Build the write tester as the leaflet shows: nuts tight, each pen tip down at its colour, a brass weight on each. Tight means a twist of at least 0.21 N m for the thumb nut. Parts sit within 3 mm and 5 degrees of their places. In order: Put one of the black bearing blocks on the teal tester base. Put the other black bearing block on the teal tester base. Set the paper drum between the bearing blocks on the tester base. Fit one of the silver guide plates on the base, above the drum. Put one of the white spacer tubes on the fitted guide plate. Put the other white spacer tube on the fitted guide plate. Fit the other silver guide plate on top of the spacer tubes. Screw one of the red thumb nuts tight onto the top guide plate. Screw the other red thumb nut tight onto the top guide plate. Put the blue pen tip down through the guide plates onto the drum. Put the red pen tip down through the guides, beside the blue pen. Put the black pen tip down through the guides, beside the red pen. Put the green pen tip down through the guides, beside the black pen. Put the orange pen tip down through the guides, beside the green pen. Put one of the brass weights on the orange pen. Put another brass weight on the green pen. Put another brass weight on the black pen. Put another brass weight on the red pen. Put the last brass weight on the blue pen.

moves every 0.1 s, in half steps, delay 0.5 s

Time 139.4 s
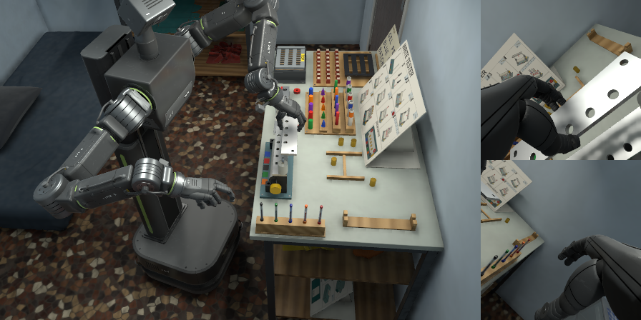C546 R462718430534594501594466504071t513497605i520581605m505581606r492534556l482533550e356710436 L517736519500600500401500512043t513488604i520432605m505432605r492464547l482465543e498663592

L495522504
L499516504
L499510502
L497508503
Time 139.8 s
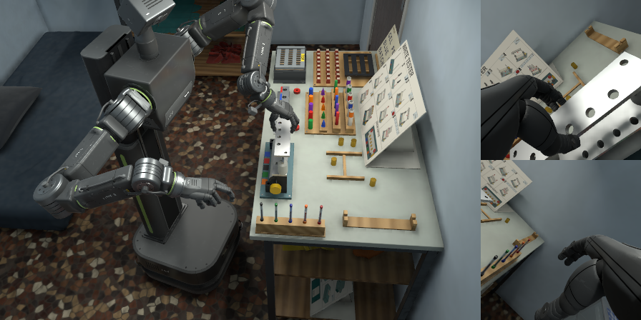C546 R462717430534594501594466504071t513497605i520581605m505581606r492534556l482533550e356710436 L511739520500600501401500511043t513488604i520432605m505432605r492464547l482465543e496660590

hold
hold
hold
hold
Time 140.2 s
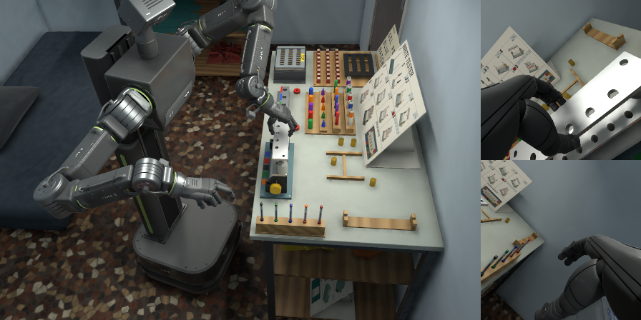C546 R462718430534594501594466504071t513497605i520581605m505581606r492534556l482533550e356710435 L510743520500600501401500511043t513488604i520432605m505432605r492464547l482465543e496660588

hold
L499508504
L499516504
L499520504
